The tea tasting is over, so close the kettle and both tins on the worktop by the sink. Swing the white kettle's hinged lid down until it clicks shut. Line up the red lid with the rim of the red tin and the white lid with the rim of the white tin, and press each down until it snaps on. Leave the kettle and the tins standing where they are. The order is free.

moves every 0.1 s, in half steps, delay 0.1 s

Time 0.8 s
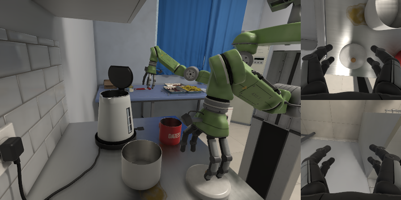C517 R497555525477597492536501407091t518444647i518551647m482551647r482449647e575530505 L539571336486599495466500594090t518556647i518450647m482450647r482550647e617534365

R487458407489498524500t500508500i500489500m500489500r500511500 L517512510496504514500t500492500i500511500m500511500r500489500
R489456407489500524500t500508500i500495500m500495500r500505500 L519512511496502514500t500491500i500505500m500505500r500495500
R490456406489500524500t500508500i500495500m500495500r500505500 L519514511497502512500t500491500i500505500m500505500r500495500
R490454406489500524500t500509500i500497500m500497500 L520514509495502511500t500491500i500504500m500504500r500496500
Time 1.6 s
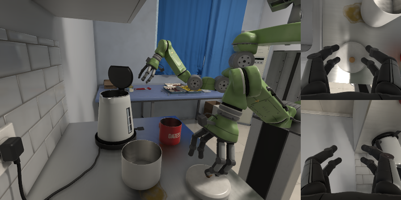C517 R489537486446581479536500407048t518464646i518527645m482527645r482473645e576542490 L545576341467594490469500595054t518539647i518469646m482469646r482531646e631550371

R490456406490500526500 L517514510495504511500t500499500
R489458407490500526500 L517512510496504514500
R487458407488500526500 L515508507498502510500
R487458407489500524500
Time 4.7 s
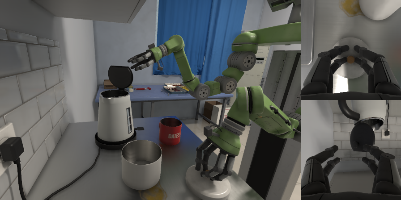C517 R481513434416542467536500407061t518461647i518538647m482538647r482462647e577550465 L547587343460591488471500596002t518511644i518493643m482484646r482516646e640560375

Li500525483m500540475r500460475
Lt500488493i500517490m500533482r500467482
Lt500494497i500508496m500524489r500476489
Lt500501500i500499500m500515494r500485494
Lt500508502i500489504m500505498r500495498
Lt500509502i500487504m500503499r500497499
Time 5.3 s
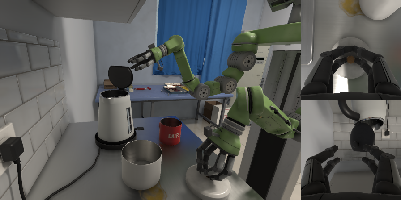C517 R481513434416542467536500407061t518461647i518538647m482538647r482462647e577550465 L547587343460591488471500596000t518510643i518495642m482484646r482516646e640560375

Lt500502500i500496501m500510496r500490496
Lt500487494i500518491m500527487r500474487
Lt500475487i500534479m500540476r500460476
Lt500478488m500540474r500460474
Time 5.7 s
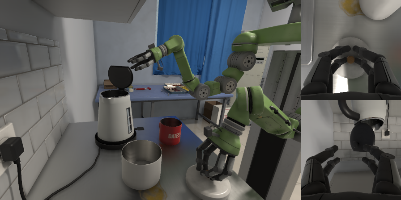C517 R481513434416542467536500407061t518461647i518538647m482538647r482462647e577550465 L547587343460591488471500596000t518508641i518497640m482485645r482516645e640560375

Lt500486493i500519488m500536479r500464479
Lt500493496i500511494m500528486r500472486
Lt500500499i500502499m500519492r500481492
Lt500506502i500493503m500509497r500490497
Lt500510503i500486505m500503499r500497499
hold
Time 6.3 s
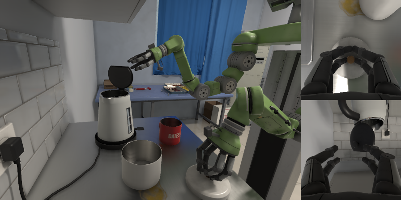C517 R481513434416542467536500407061t518461647i518538647m482538647r482462647e577550465 L547587343460591488471500596000t518510642i518496641m482484646r482516646e640560375

Lt500496498i500505497m500517493r500483493
Lt500480491i500526485m500532483r500468483
Lt500474486i500535477m500541474r500459474
Lt500482490i500525484m500540475r500460475
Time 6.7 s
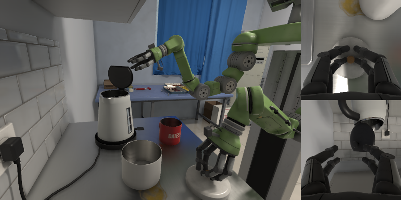C517 R481513434416542467536500407061t518461647i518538647m482538647r482462647e577550465 L547587343460591488471500596000t518508641i518497639m482484645r482516645e640560375

Lt500488494i500516491m500534481r500466481
Lt500495498i500507497m500525488r500475488
Lt500502501i500498502m500516494r500484494
Lt500508503i500489505m500507498r500494498
Lt500510503i500486505m500503499r500497499
Lt500504501i500494502m500508497r500492497
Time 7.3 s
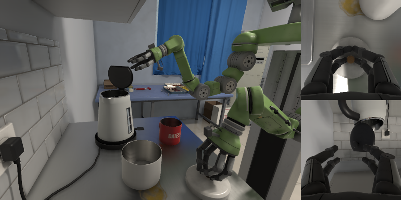C517 R481513434416542467536500407061t518461647i518538647m482538647r482462647e577550465 L547587343460591488471500596004t518512643i518492642m482484646r482516646e640560375

Lt500488495i500516492m500525489r500475489
Lt500475487i500533480m500538477r500462477
Lt500477488i500531480m500540475r500460475
Lt500485491i500520487m500538477r500462477
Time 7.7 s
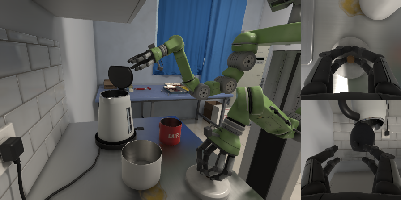C517 R481513434416542467536500407061t518461647i518538647m482538647r482462647e577550465 L547587343460591488471500596000t518507641i518498639m482485645r482515645e640560375

Rt500501500i500499500m500499500r500501500 Lt500492496i500511494m500530485r500470485
Rt500507500i500493500m500493500r500507500 L502484501t500499499i500503499m500521491r500479491
Rt500512500i500488500m500488500r500512500 L500464500t500505502i500494503m500511496r500489496
Rt500512500i500488500m500488500r500512500 L493436501t500511504i500485506m500503500r500497500
Rt500512500i500488500m500488500r500512500 L485418504i500486505m500503499r500497499
